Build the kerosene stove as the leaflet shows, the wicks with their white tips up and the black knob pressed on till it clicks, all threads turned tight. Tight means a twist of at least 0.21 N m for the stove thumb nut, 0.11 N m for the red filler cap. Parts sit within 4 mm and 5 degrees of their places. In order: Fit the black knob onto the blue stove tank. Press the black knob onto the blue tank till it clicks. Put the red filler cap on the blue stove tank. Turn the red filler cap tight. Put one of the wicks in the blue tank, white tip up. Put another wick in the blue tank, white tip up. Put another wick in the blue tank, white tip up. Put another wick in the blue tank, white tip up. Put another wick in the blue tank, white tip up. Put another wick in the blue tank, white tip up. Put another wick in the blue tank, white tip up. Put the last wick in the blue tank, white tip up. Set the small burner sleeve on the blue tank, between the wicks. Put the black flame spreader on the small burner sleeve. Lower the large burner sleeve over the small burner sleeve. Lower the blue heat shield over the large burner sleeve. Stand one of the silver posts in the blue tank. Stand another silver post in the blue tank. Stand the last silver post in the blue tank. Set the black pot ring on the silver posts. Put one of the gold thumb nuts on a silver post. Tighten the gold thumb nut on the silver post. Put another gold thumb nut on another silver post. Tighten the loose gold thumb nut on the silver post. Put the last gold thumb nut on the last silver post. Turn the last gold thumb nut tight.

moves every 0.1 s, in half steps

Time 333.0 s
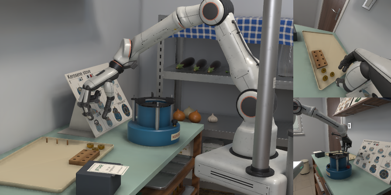C512 R454620710501600494406499467035t521539677i534595678m509595678r486557594l469556584e564513680

R463570462508492503500
R475570477508494503500
R484566486506496504500
R494552492504498503500
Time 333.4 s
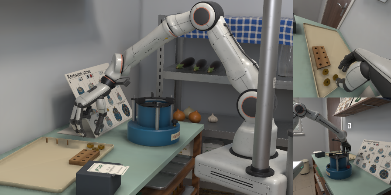C512 R449635705501600499407501462035t521539677i534595678m509595678r486557594l469556584e556517680

R502534499504498503500
R503516501
hold
hold
hold
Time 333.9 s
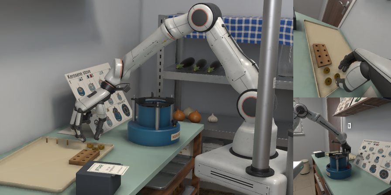C512 R449639705500600500408500462035t521539677i534595678m509595678r486557594l469556584e554518681

hold
hold
R504498503
hold
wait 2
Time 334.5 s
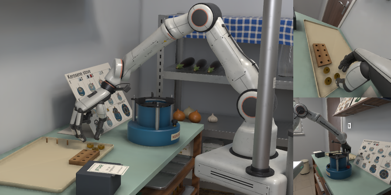C512 R449639706500600500408500462035t521539677i534595678m509595678r486557594l469556584e554518681

R505510502
R508524503
R507528501
R505522502
